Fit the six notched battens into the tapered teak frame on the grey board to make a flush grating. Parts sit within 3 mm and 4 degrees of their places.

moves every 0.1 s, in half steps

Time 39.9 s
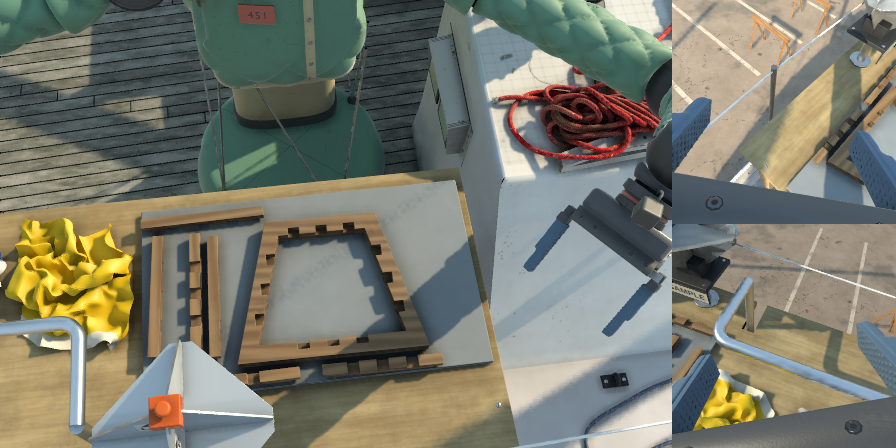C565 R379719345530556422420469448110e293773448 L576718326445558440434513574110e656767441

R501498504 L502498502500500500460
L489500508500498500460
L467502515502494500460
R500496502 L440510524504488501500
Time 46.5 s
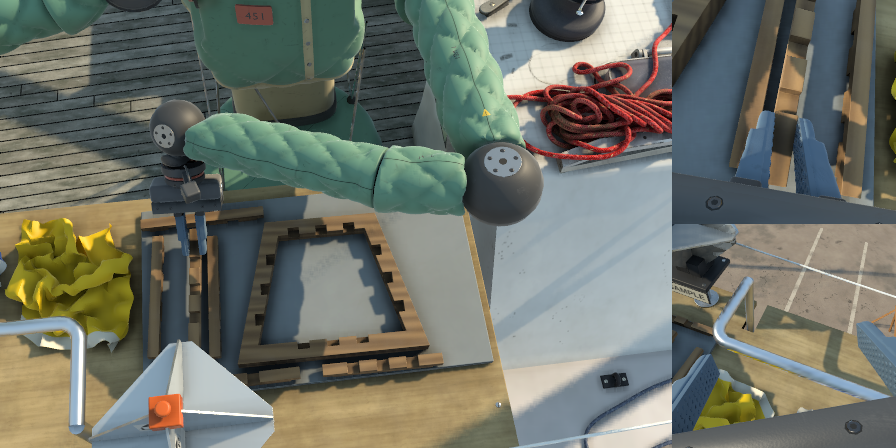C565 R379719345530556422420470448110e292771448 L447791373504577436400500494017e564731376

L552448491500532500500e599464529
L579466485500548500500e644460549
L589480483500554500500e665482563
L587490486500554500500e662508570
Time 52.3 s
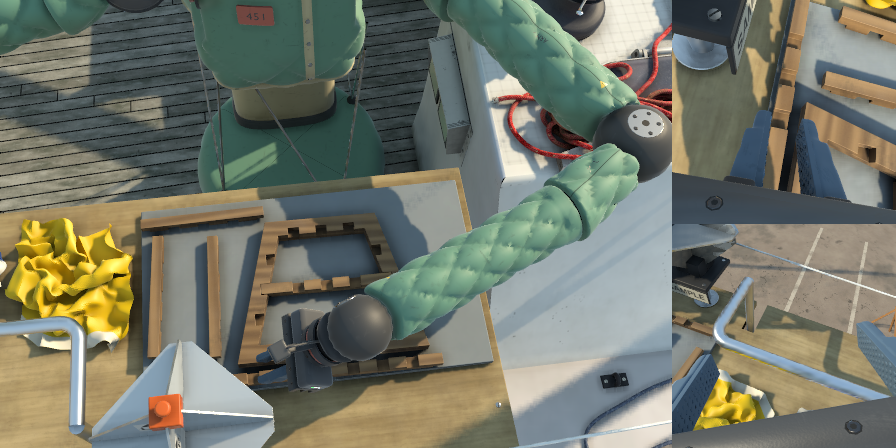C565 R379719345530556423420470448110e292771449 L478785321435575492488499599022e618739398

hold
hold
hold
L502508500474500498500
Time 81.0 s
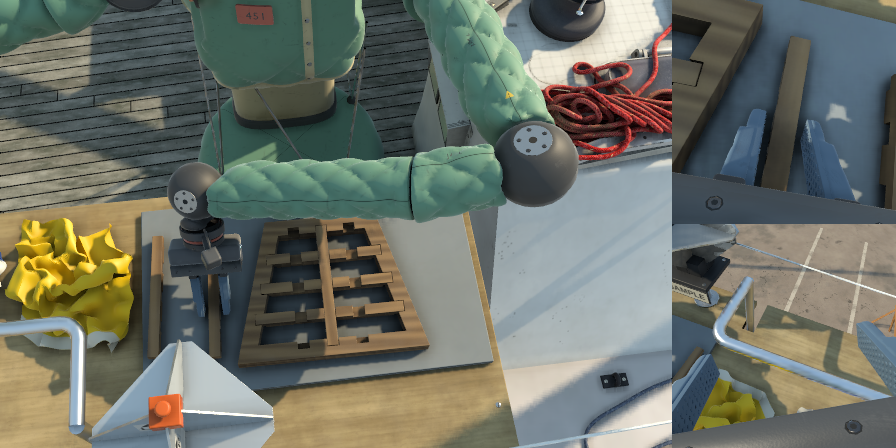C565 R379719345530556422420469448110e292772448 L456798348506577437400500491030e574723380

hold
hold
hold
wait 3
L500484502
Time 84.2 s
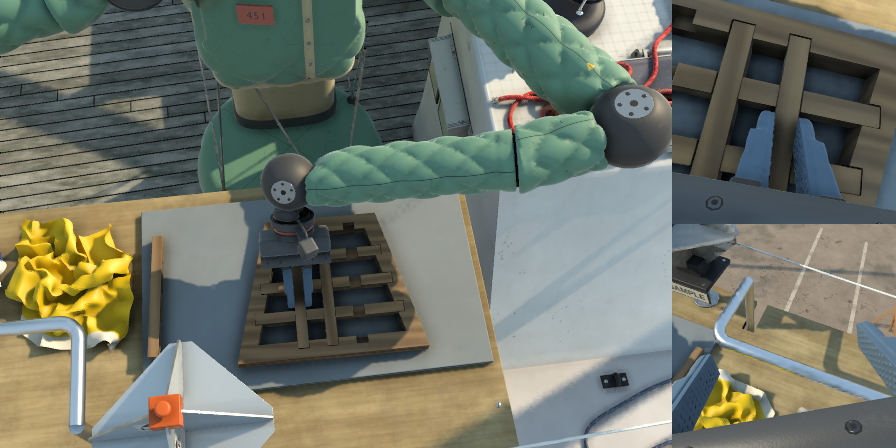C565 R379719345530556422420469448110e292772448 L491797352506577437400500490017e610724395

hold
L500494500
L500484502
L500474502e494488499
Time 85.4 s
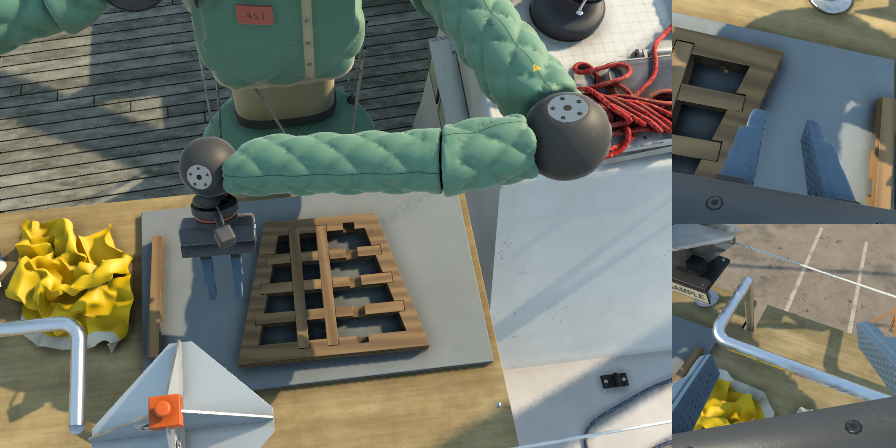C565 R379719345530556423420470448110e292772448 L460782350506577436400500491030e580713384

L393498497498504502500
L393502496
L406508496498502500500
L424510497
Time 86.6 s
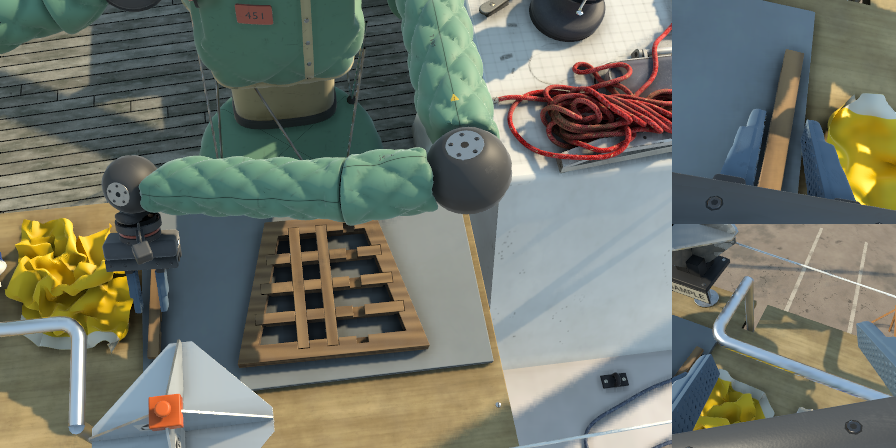C565 R379719345530556423420470448110e292771448 L431795348504576435400500494030e551722375

L504522503
L501504504
hold
hold
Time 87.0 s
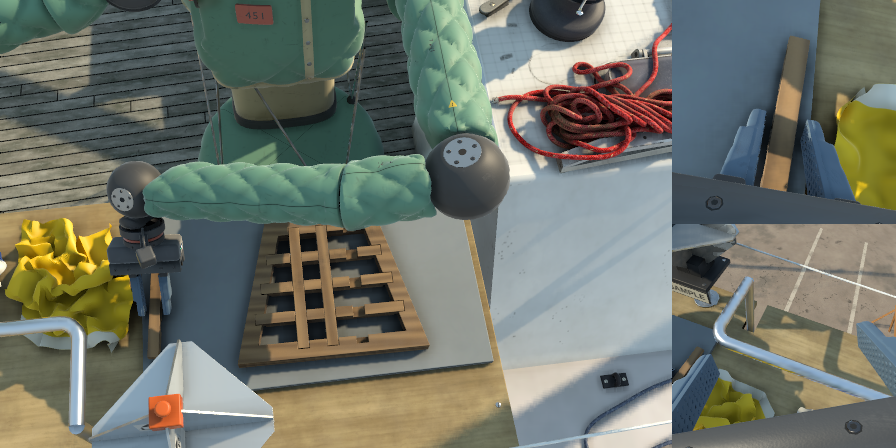C565 R379719345530556422420469448110e292771448 L431798348504576435400500494030e551724375

L502498500500500500470
hold
hold
hold
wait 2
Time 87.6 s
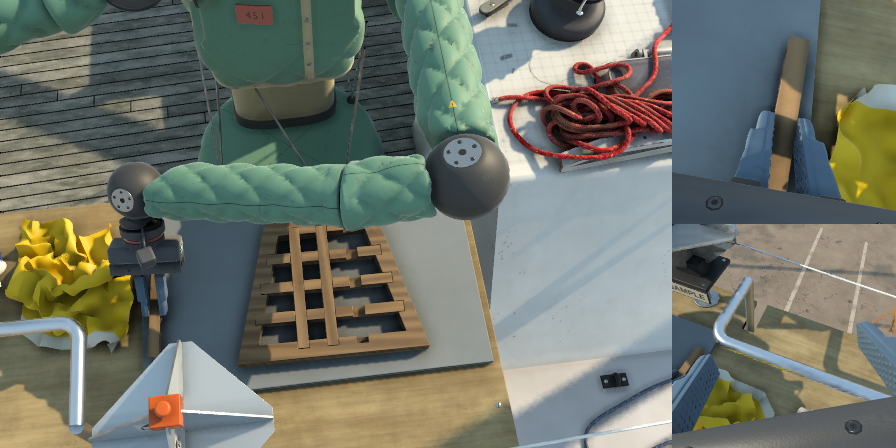C565 R379719345530556422420469448110e292771448 L431798348504576435400500494017e551724375

L502484502e494494501
L504470503e495484503
L514450504
L530438504
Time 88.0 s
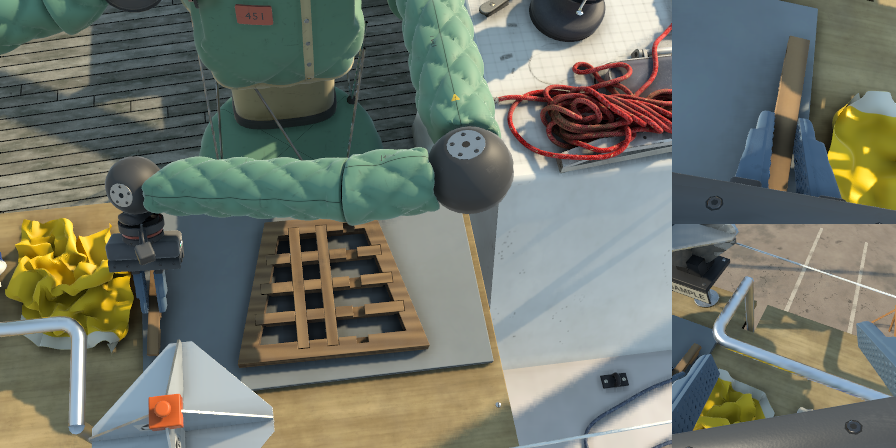C565 R379719345530556422420470448110e292771448 L432793348504576435400500494017e553720376

L564448505500498500500
L596466506e586482519
L612480508e602490523
L612490510500498500500e601500525
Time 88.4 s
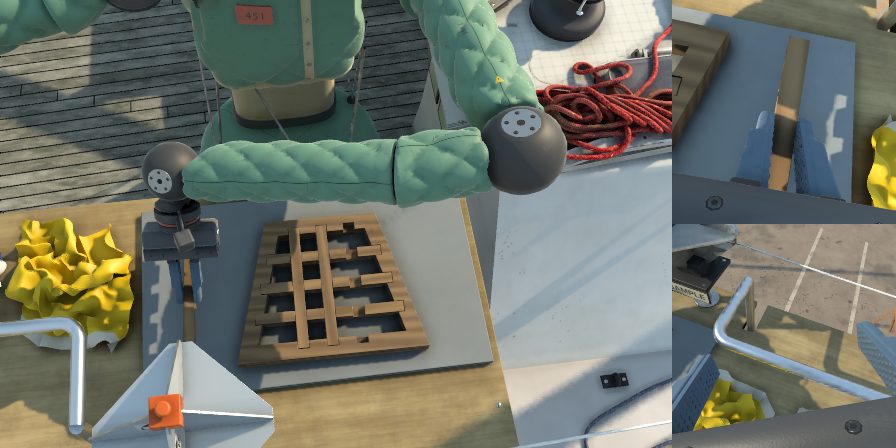C565 R379719345530556422420469448110e292771448 L451785349504576435400500494017e571715381

L610494510e601506529
L610496508e602506535
L612498508500498500500e601504541
L612498510500496500500e599506545
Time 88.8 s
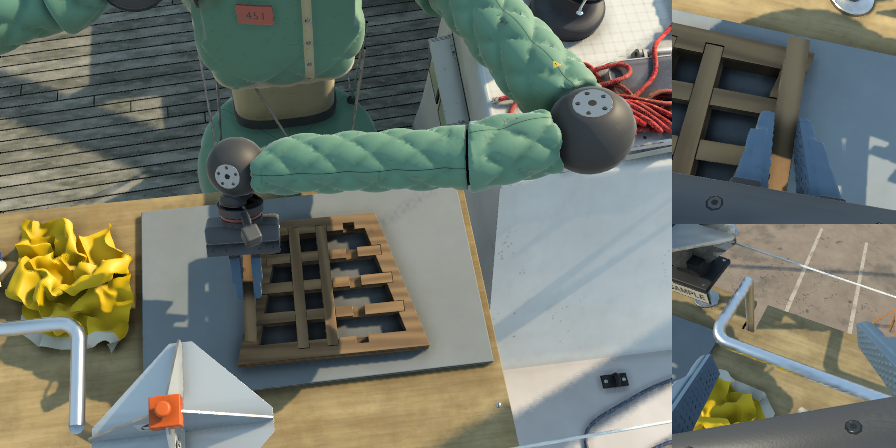C565 R379719345530556422420470448110e292772448 L474785351505576435400500492017e595714389

L610498510e598508551
L610502510e597516555
L610508510e596518561
L608514508500498500500e590522562
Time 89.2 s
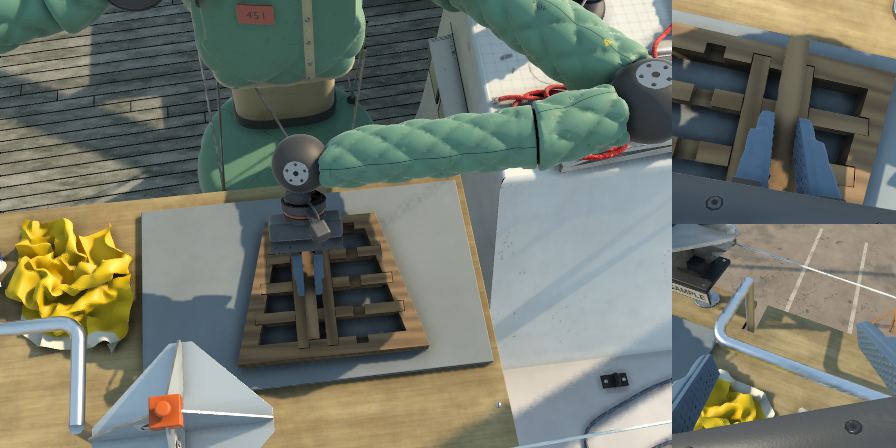C565 R379719345530556422420469448110e292772448 L496785353506576435400500491017e618716403

L596518508e580526558
L580520508502498500500e563524550
L546512505
hold
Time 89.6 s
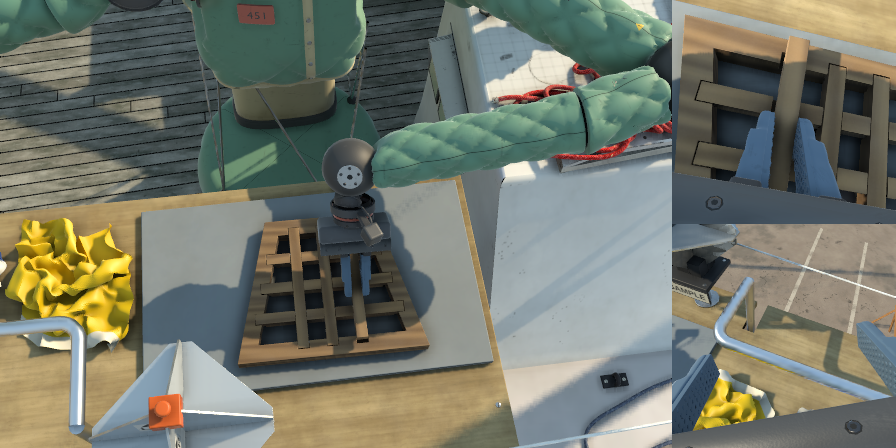C565 R379719345530556422420469448110e292772449 L515790354506576436400499490017e632720414

hold
hold
L502508502
L504518503
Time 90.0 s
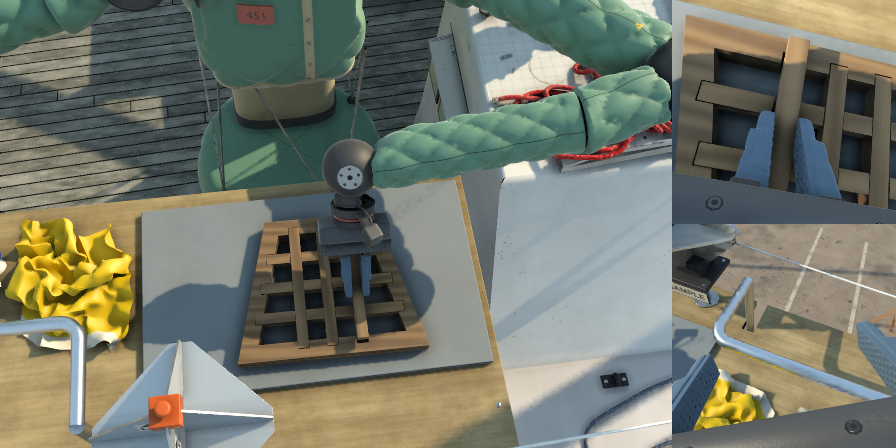C565 R379719345530556422420470448110e292772449 L515791354506577436401500490017e632721413

L504520503
L502514500498500500500
L500512502
L500514502
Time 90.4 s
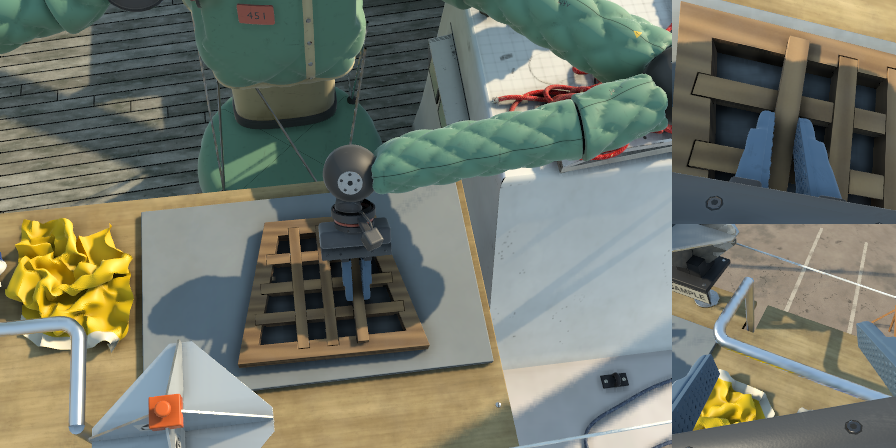C565 R379719345530556422420469448110e292772449 L515795354506576435401500490017e632724413

L502512502
L502510502
hold
hold
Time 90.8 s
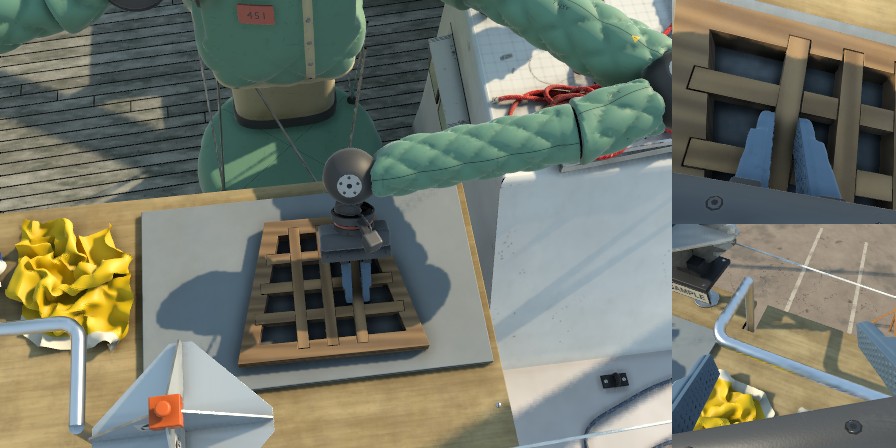C565 R379719345530556422420469448110e292772449 L515797354507576435401500490017e632725412

hold
L502500502500500500517
Le495496495
L500496502
L500490502
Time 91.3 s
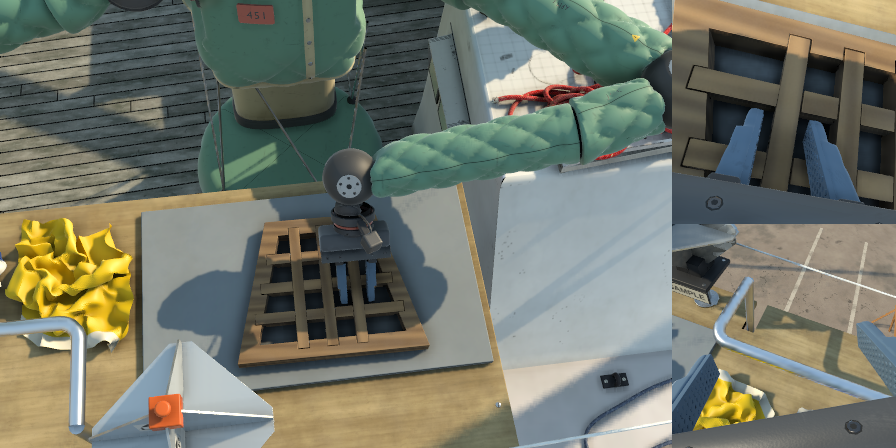C565 R379719345530556422420469448110e292772449 L515797354507576435401500490034e632724412

L502484502
L502474502
L502456502
L503438507e504466513
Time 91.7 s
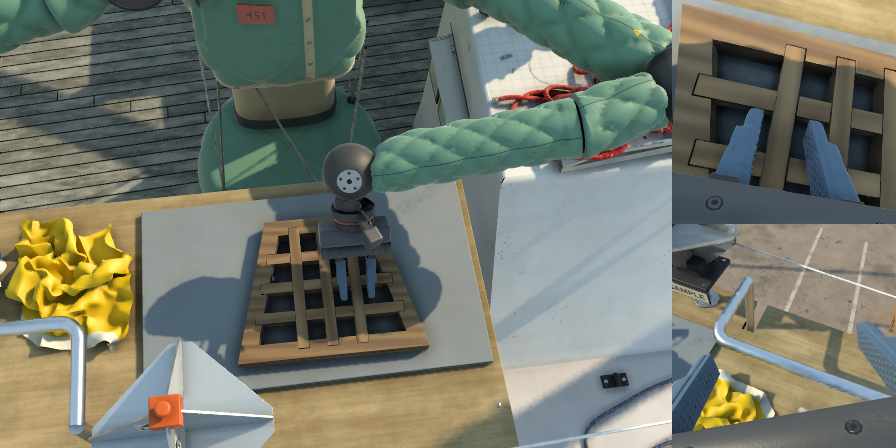C565 R379719345530556422420469448110e292772449 L515793354507576435401500490034e632722413

L507424535e511458524
L511416566e519458533
L514412581e521454539
L515420577e519456539
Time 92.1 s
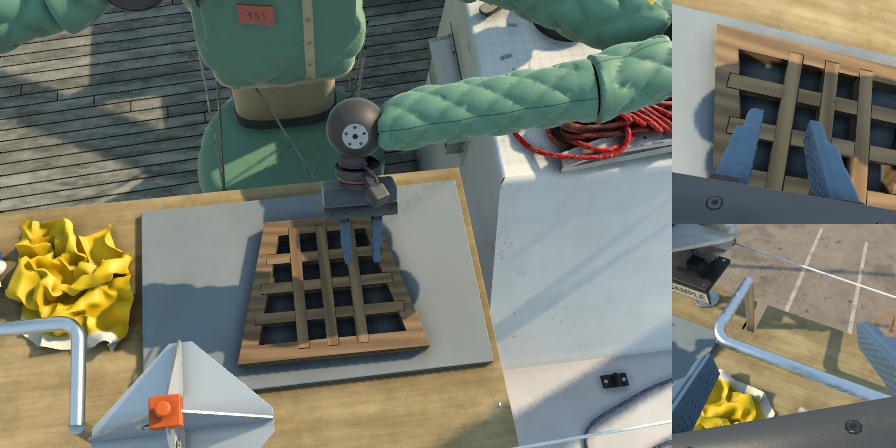C565 R379719345530556422420469448110e292772449 L516777363506576435400500490034e636712421

L509452546
L504480517
L502498500502500500500
hold
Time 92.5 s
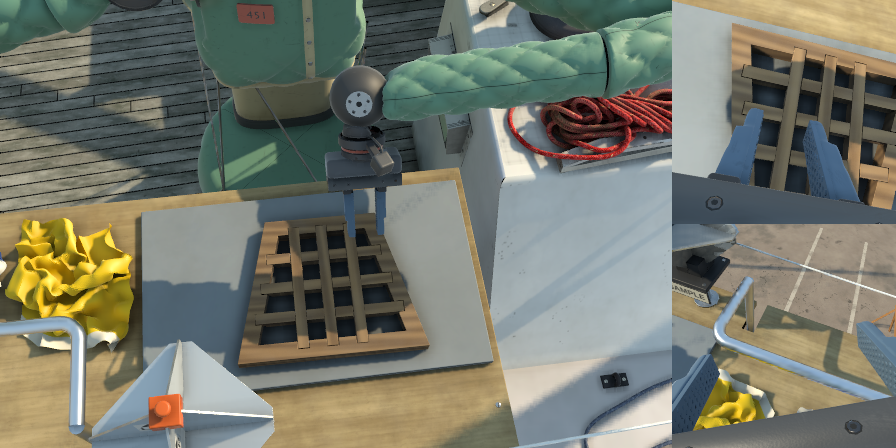C565 R379719345530556423420470448110e292772449 L518769371506576436400500490034e637708424

hold
hold
hold
hold
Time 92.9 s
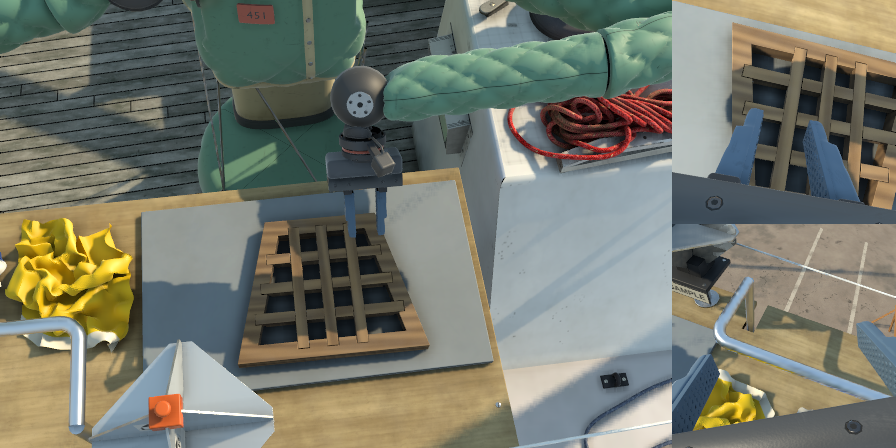C565 R379719345530556422420469448110e292772449 L518769371506576436400500490034e638708424

hold
hold
hold
hold
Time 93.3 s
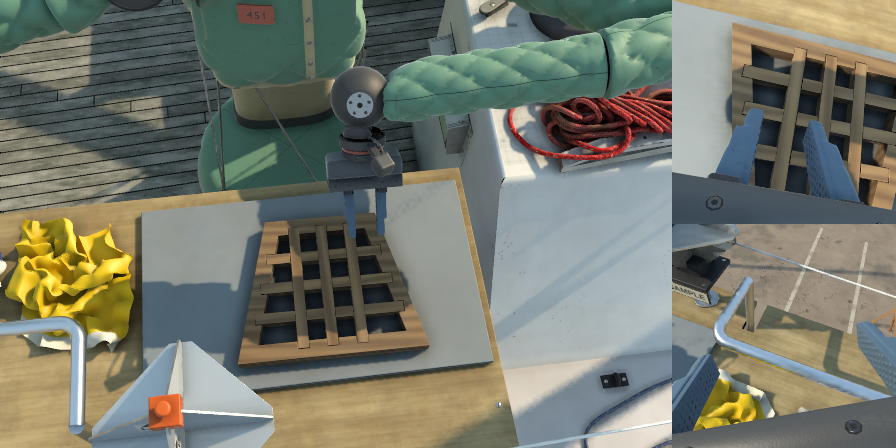C565 R379719345530556422420469448110e292772449 L518769371506576436400500490034e638708424

hold
hold
hold
hold
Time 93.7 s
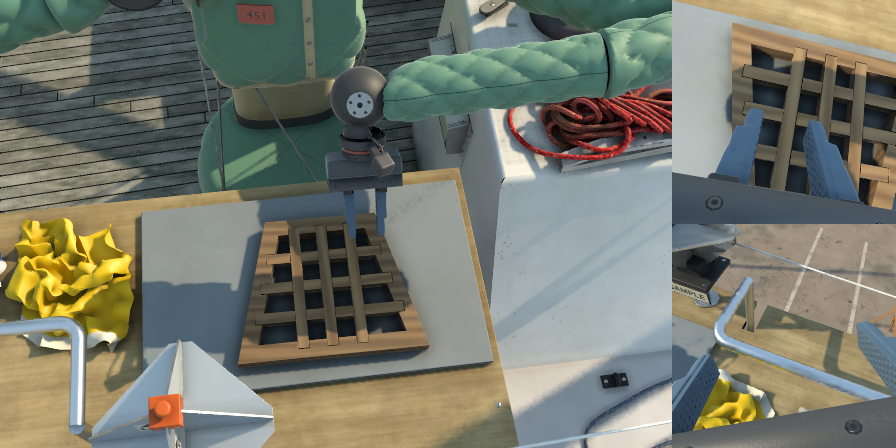C565 R379719345530556422420469448110e292772449 L518769371506576436400500490034e638708424

done
